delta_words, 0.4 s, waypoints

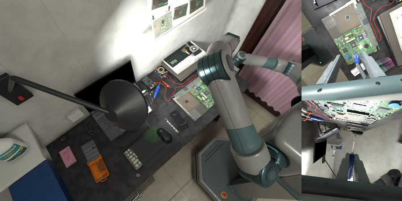R 371 977 665, -76 7 -64, 64 0 -77, 14. L 345 878 637, 0 100 0, -33 0 94, 64. Base. Camera 1131, -5 88 47, 100 5 0

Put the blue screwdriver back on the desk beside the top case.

R right 3 down 15 away 26 tipaway 22 ccw 4 tipright 2 close 14 L left 75 up 7 near 77 ccw 1 open 17 B500500500
